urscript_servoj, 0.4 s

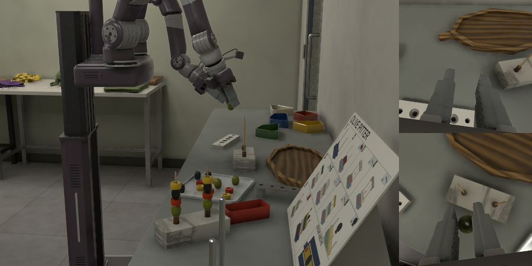R joints 33 26 24 110 79 24 46, 440 -327 1074, 42 20 -88, 44 -90 1, 21. L joints -47 13 70 84 26 -43 173, 427 -103 1050, 74 -35 -57, -44 -90 -1, 28. Torso joints 869. Base. Camera 310 -1877 1347, 1 97 -24, 100 -1 0
servoj([0.5689, 0.4451, 0.4141, 1.9269, 1.3869, 0.4145, 0.8072]) # right
rq_move(199) # right
servoj([-0.8118, 0.2223, 1.2207, 1.4674, 0.4452, -0.7512, 3.0125]) # left
rq_move(180) # left
set_torso([0.869])
set_base([0.000, 0.000, 0.0000])

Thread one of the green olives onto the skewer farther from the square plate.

servoj([0.4915, 0.4351, 0.4348, 1.9170, 1.4711, 0.3849, 0.8272]) # right
rq_move(204) # right
servoj([-0.8128, 0.2213, 1.2210, 1.4684, 0.4452, -0.7517, 3.0130]) # left
set_base([0.000, 0.000, 0.0001])
